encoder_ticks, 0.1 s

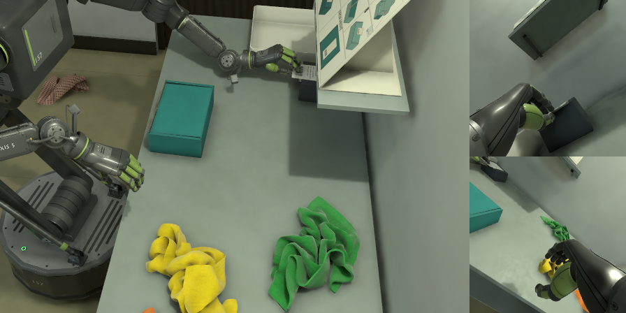R joints 95 83 -101 130 56 -47 45, 443 -281 953, 17 4 -99, 95 27 17, 57, tips 15 11 124, 21 83 125, 4 83 125, -12 83 122, -27 85 110. L joints 55 38 -77 50 109 40 -31, 740 382 877, 87 14 -47, -46 -7 -88, 1, tips 15 -41 124, 21 -56 126, 4 -57 125, -13 -54 122, -27 -53 109. Torso joints 393. Base. Camera 925 -1071 2028, -17 66 -74, 96 29 4
3135,2988,899,3522,2684,1510,2555,57,15,11,124,21,83,125,4,83,125,-12,83,122,-27,85,110,2673,2481,1169,2617,3284,2499,1695,1,15,-41,124,21,-56,126,4,-57,125,-13,-54,122,-27,-53,109,393,0,0,2048

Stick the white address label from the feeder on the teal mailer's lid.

3134,2987,899,3521,2684,1510,2555,57,15,11,124,21,83,125,4,83,125,-12,83,122,-27,85,110,2673,2479,1168,2611,3282,2496,1700,0,16,-51,121,20,-49,123,4,-52,124,-13,-51,121,-27,-51,109,393,0,0,2048
